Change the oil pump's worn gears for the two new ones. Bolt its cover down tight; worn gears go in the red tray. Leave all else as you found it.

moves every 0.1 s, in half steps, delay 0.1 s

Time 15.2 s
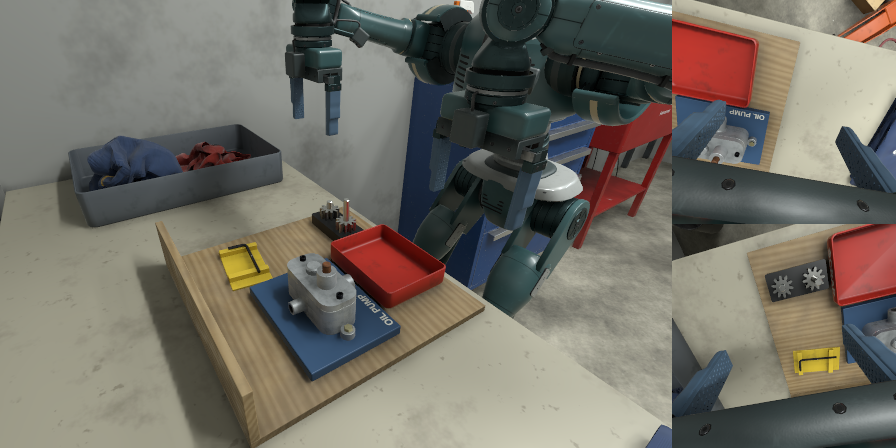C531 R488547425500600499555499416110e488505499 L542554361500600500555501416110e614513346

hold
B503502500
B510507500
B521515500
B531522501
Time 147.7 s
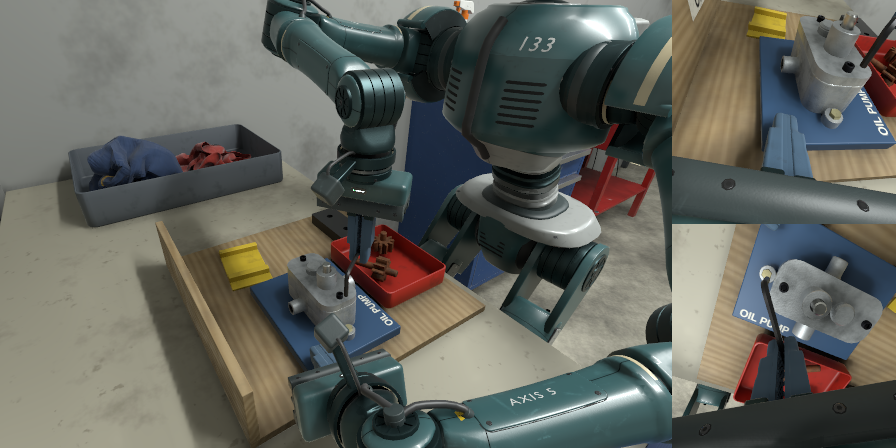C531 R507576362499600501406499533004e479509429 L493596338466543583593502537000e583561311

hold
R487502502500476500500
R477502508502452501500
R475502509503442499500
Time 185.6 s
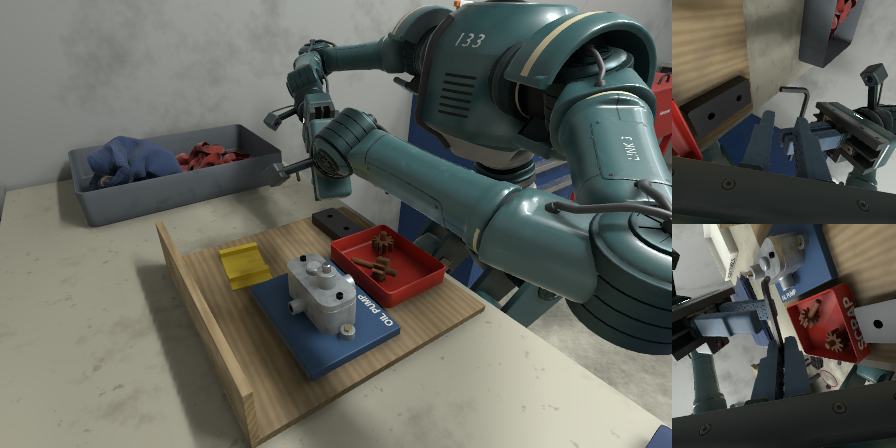C531 R495562413524551417488586550004e484534532 L489562408479552583487415550020e553539306

hold
hold
hold
hold
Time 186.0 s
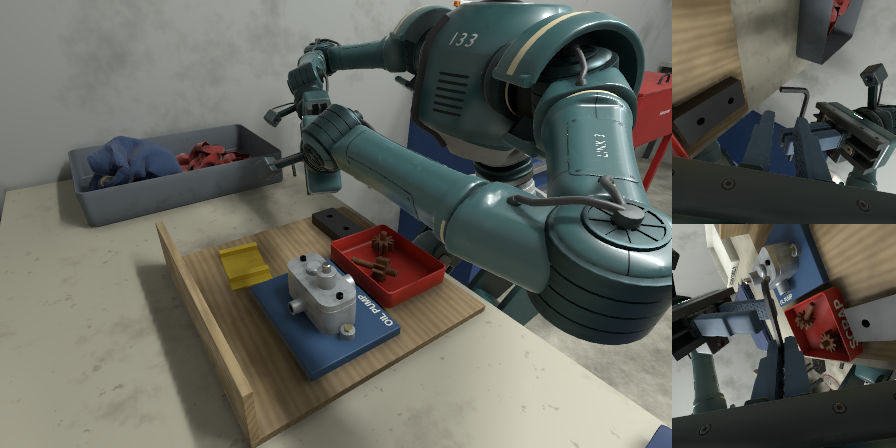C531 R494562416522551417490586550004e487534537 L488562411481552583488415551020e547539308

hold
L495490518503500499500
L489482533506500501500
L486492538504500500500
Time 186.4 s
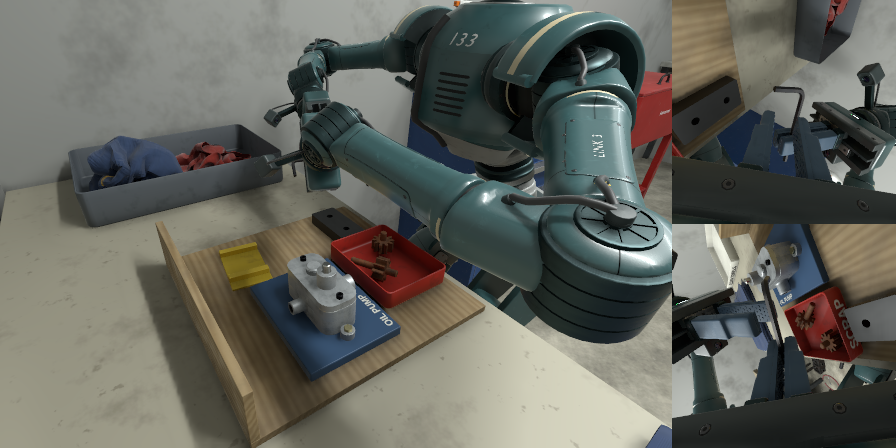C531 R494562416522551417490586550004e487534536 L487561414482551584488414549020e546539308

L492508532
L497510519
L499504506
hold
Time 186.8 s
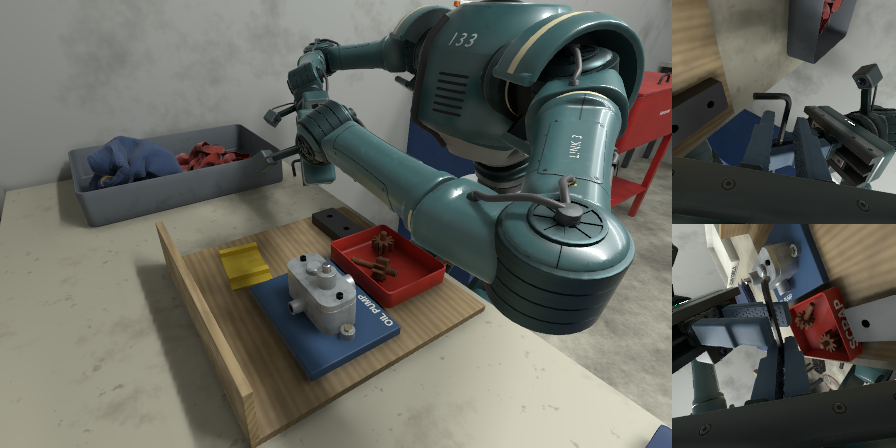C531 R494562416522551417490586550004e487534537 L486562419482550585488413548020e540540312

L500500500500500500480
hold
hold
hold
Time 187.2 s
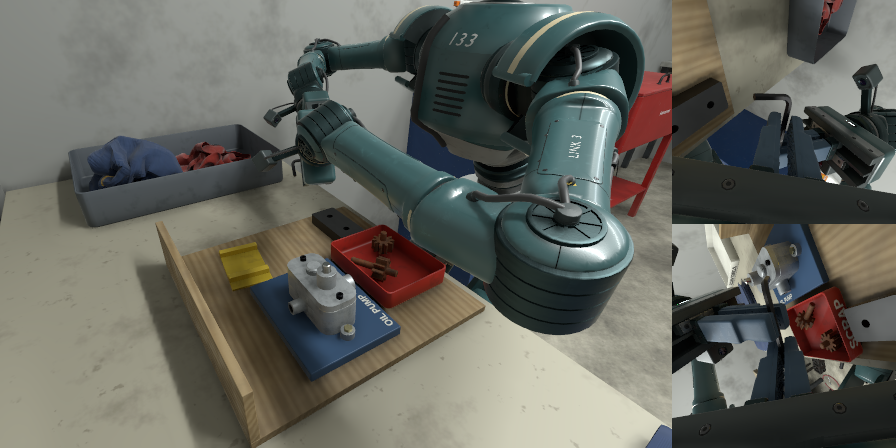C531 R494562416522551417490586550004e487534537 L486562419482550585488413548005e540540312

hold
hold
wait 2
R500500500501500498514
hold
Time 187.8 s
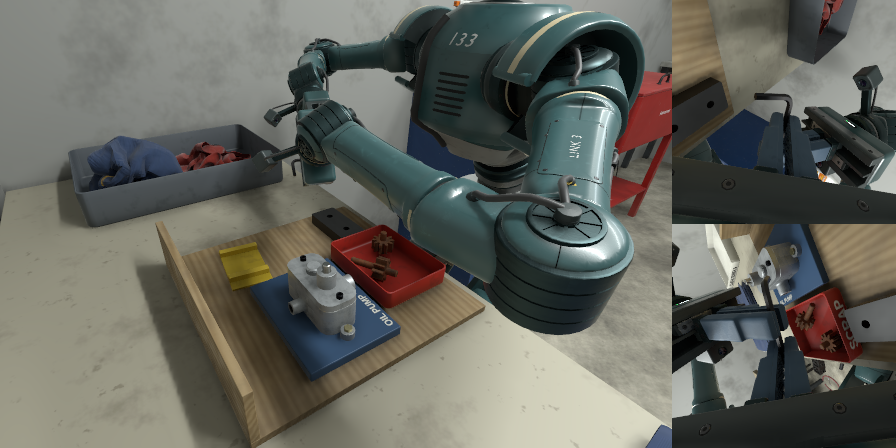C531 R494562416521551417490586550007e487534537 L486562419482550585488413548004e540540312

hold
hold
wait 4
R501500498
hold
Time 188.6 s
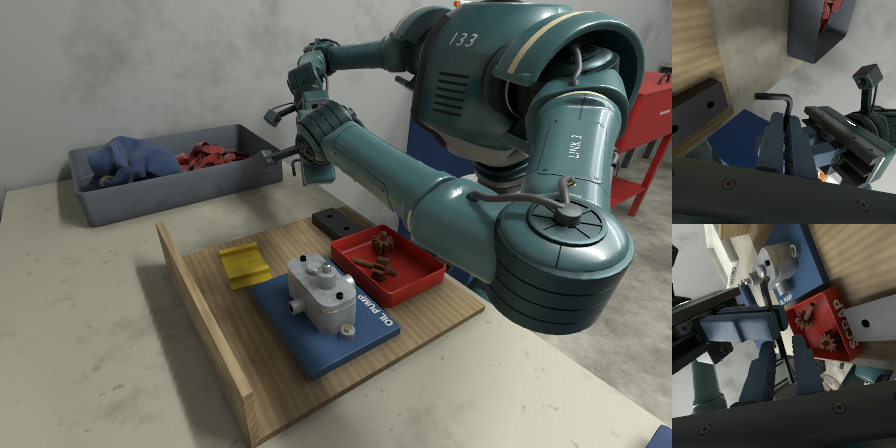C531 R494562416522551417490586550018e487534537 L486562419482550585488413548004e540540312

hold
hold
R490476540
R477456581502500501500
R464460601518500505500
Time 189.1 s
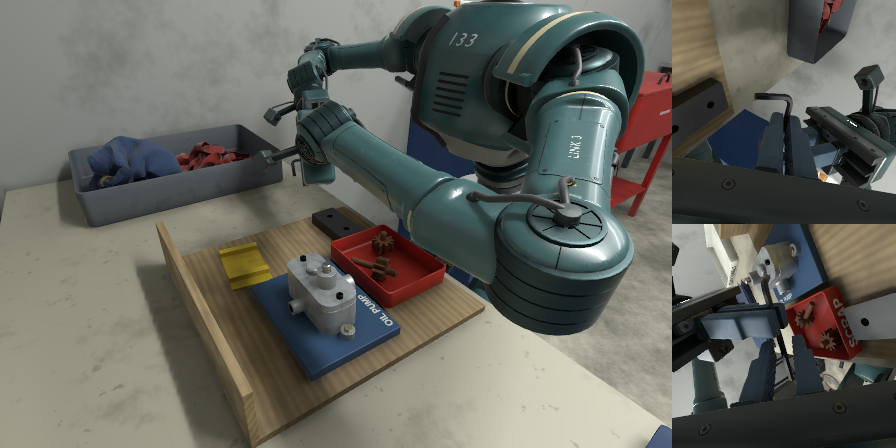C531 R492559422521552417490586551018e493532544 L486562419482550585488413548004e540540312

R455476605535498510500 L496502498496504503500
R447488606548498512500 L476506482482522508500
R445496611554500513500 L456508467467540514500
R441498614558500515500 L448508461462552516500
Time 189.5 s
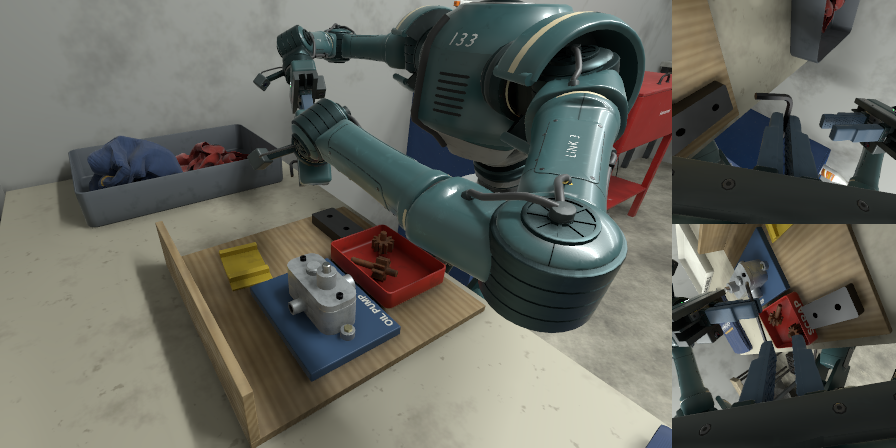C531 R485554441518569430485572568018e499526550 L484562418486554583494416554004e537540313

R441496614558500515500 L451514460465558515500
R440492615558500515500e497470496 L456522460467560514500
R439492617558500515500e497468496 L459532462468562512500
R442490616558500515500 L463542464473562508500
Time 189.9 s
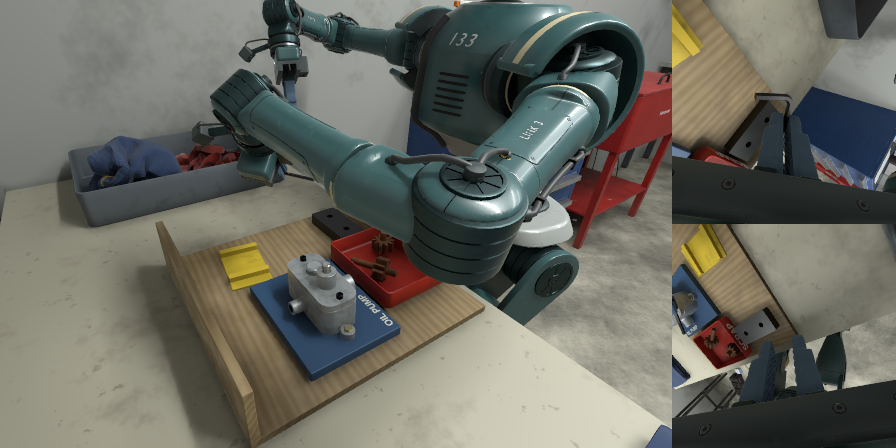C531 R471553469508595469479532592018e500518550 L472566408513575564534436569004e519535325

R446488609555500516500 L463550464475564505500
R466492568535500510500 L464554465478566502500
L466554466479566500500
R497500505 L471556470485554499500
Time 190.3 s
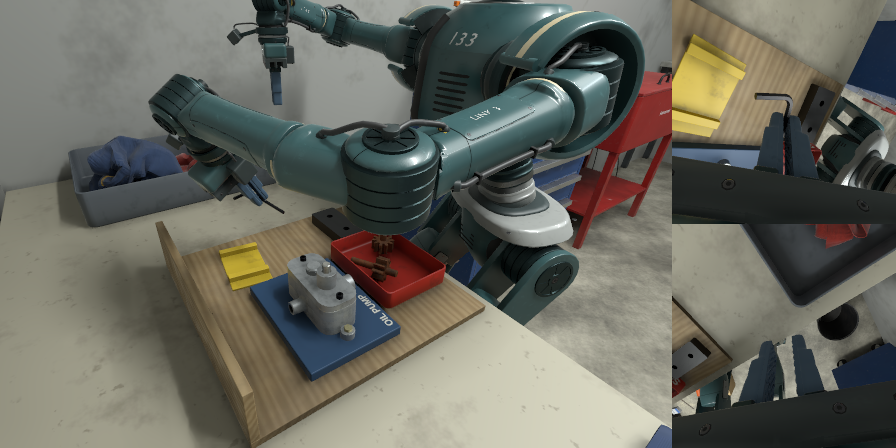C531 R463551486500600498478502597018e499515550 L465575402533584542563447557004e509534337

L478560477490542497500
L488568484494524499500
L496568495
L498542499
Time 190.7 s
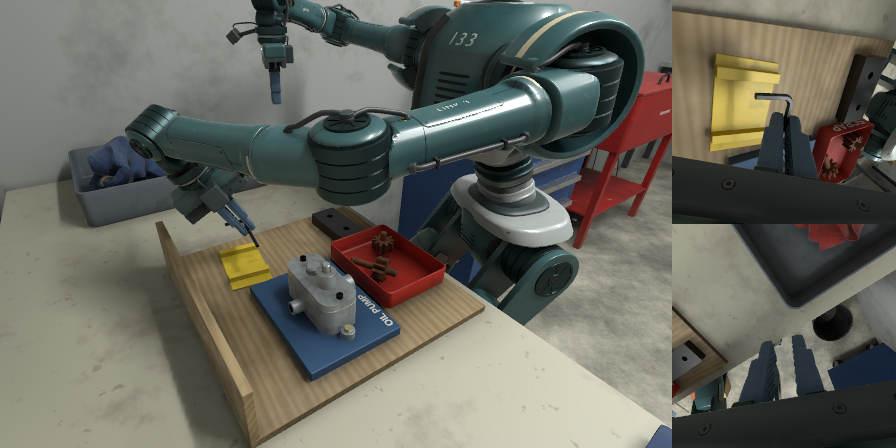C531 R462551487500600500478500597018e499515550 L460590397545587522578450538004e503537352

L500514500500500500500
hold
hold
L500500500
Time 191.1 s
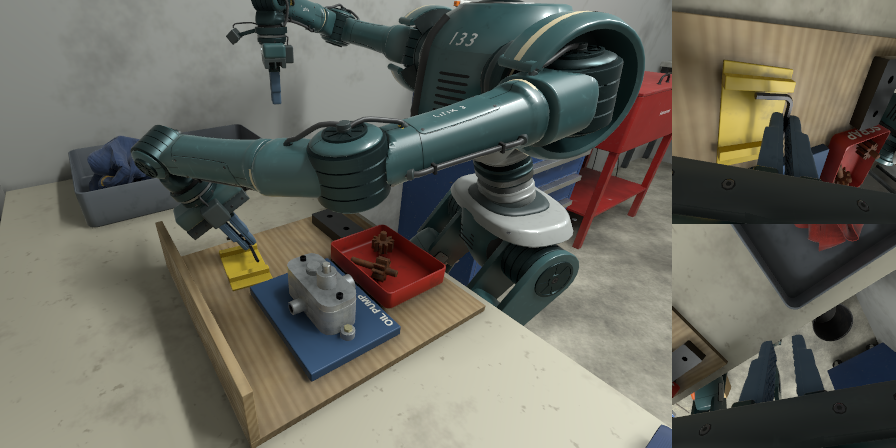C531 R462551487500600500478500597018e499515550 L460594397545587522578450538004e503538352

L500504500499500502500
L500510500
L500512500498500504500
L499512502
L500512500499500502500
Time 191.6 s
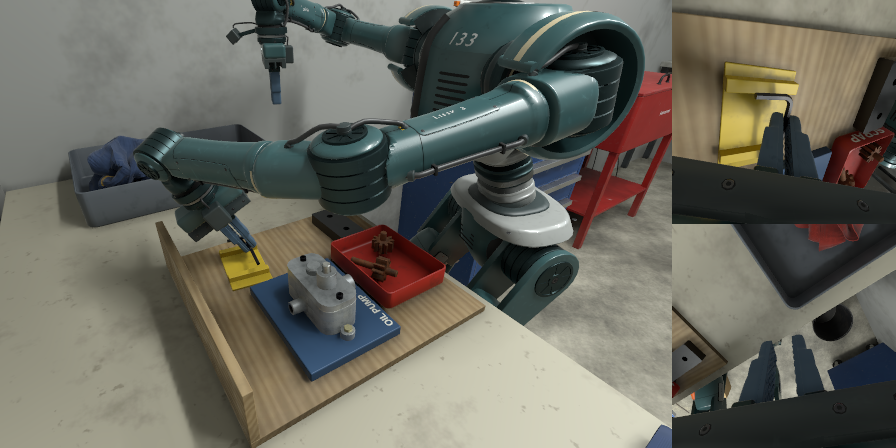C531 R462551487500600500478500597018e499515550 L460595397544588521579452538004e503539352

L500512500499500502500
L500512500
L499510502
L499508502
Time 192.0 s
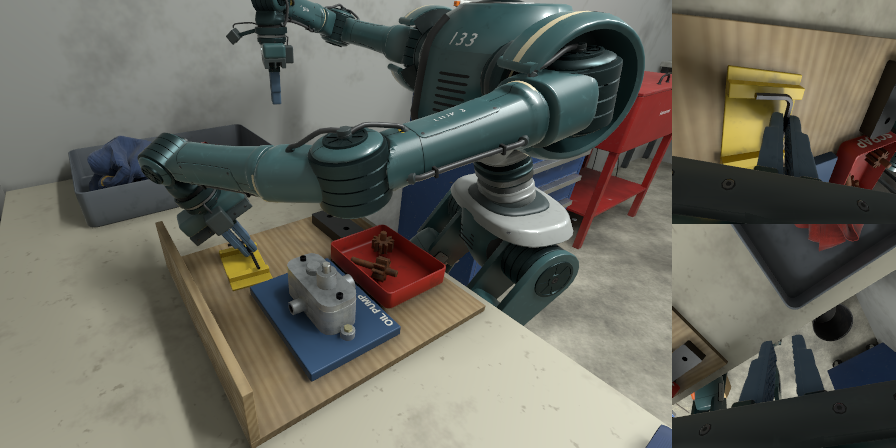C531 R462551487500600500478500597018e499515550 L460598397542588520579453539004e503540352

L500508500
L500506500
L500500500
hold
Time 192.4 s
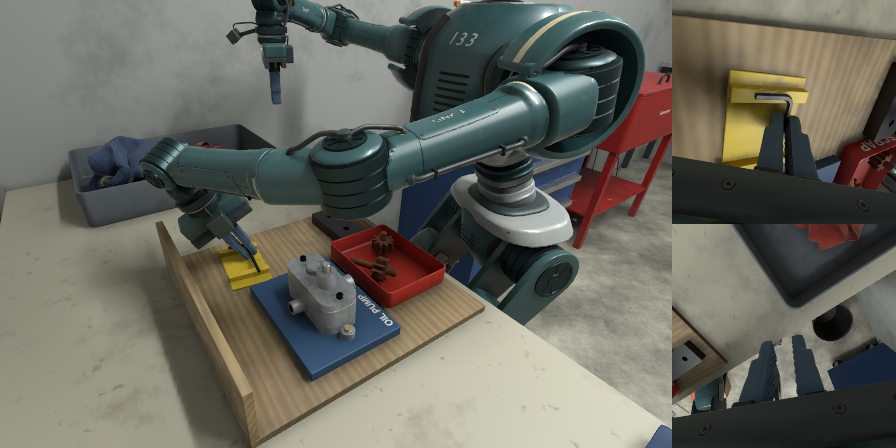C531 R462551487500600500478500597018e499515550 L460599397543588521579453539004e503540353

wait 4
L500500500500500500510
L501500498500500500508
hold
hold
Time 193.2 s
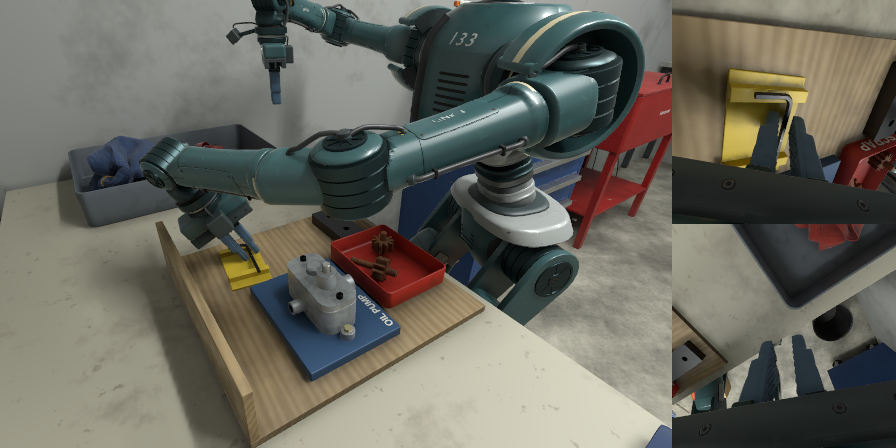C531 R462551487500600500478500597018e499515550 L460599397542588520579453539012e503540352

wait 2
L487474495
L477446488
L487430486
L505428487498500499518
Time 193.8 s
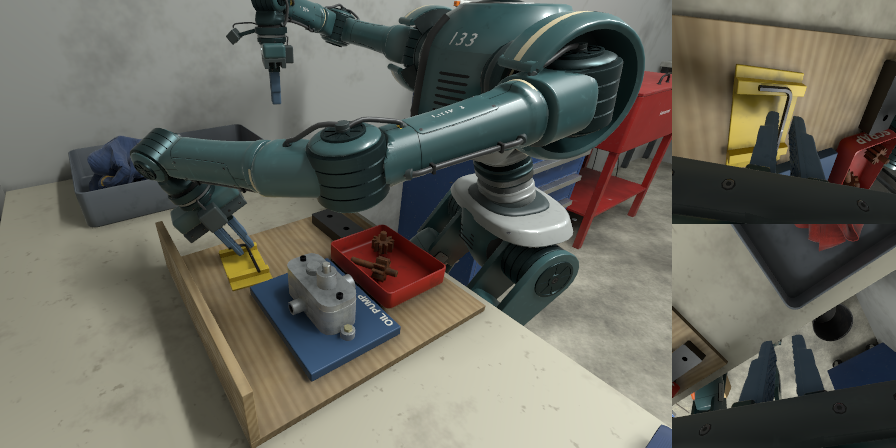C531 R462551487500600500478500597018e499515550 L457594396542588521579453539012e502537353

L532424488
L552420487500500500500e527460433
L564420487e534452429
L566420488500500500500e534444437
